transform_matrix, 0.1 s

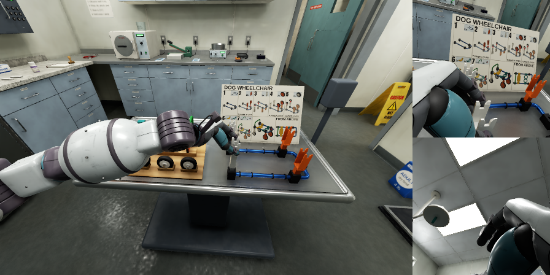R 599 -557 308, 57 81 13, 0 -16 99, 50, tips 22 23 153, 30 93 155, 6 93 155. L 690 -72 164, 4 -70 -71, -100 -3 -2, 32, tips 22 -32 153, 34 -84 154, 9 -85 154. Base. Head 3 36. Camera 262 5 511, 81 4 -59, 5 -100 0
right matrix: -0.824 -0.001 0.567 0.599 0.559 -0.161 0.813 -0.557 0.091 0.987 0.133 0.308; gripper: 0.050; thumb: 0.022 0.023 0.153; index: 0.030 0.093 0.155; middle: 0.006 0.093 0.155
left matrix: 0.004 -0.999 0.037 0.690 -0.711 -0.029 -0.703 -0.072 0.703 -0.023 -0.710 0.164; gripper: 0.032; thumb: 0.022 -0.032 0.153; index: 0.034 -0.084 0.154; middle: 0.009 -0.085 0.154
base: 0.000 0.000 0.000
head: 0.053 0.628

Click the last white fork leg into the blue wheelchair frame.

right matrix: -0.824 -0.001 0.567 0.599 0.559 -0.162 0.813 -0.557 0.091 0.987 0.134 0.308; gripper: 0.051; index: 0.030 0.094 0.155; middle: 0.006 0.094 0.155
left matrix: 0.004 -0.999 0.037 0.690 -0.711 -0.029 -0.703 -0.072 0.703 -0.023 -0.710 0.161; gripper: 0.017; thumb: 0.022 -0.042 0.151; index: 0.033 -0.078 0.153; middle: 0.009 -0.080 0.153
head: 0.050 0.630
